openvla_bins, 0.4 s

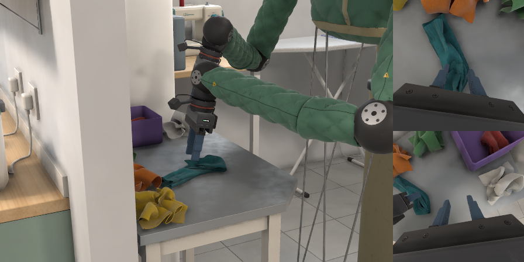R -3 -99 1686, -32 92 22, -18 -28 94, 40. L -10 60 1529, -19 96 23, -27 -27 92, 44. Base. Camera 560, -2 -96 -30

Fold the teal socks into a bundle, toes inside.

128 128 128 128 128 128 92 130 142 132 128 128 128 101 128 128 128
